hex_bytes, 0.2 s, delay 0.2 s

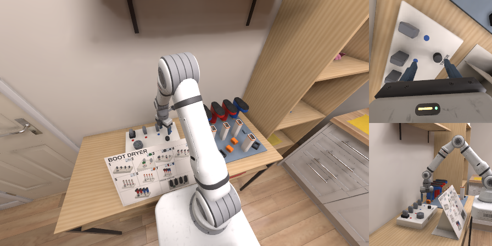R -133 661 550, -2 100 -2, 77 0 -63, 71. Base. Head -17 47. Camera 792, 0 73 68, 100 0 0

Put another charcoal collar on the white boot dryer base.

8C5A2B89D7E27B66DA5AC800800800800800
